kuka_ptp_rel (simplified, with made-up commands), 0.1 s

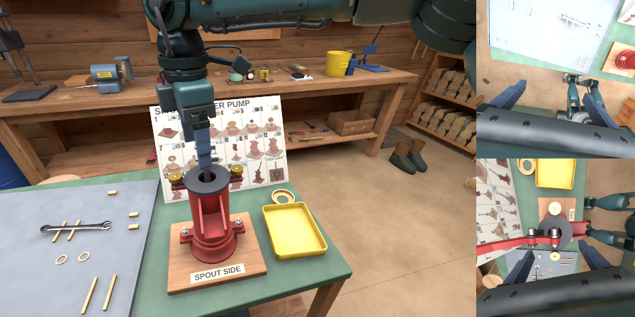R joints 129 9 -113 79 -49 86 136, 456 -10 304, 0 -1 -100, -97 -24 1, 86. L joints 0 126 23 98 130 -103 20, 346 388 397, 0 0 -100, 0 -100 0, 110. Torso joints 410. Base. Head -11 34. Camera 116 -18 506, 81 -16 -57, -20 -98 0

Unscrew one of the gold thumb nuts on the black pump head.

R: PTP_REL {A1 -0.98, A2 -1.18, A3 -0.25, A4 -0.28, A5 -0.39, A6 -1.12, A7 0.61}
L: PTP_REL {A1 -0.07, A2 0.11, A3 0.07, A4 0.01, A5 0.07, A6 0.04, A7 0.06}
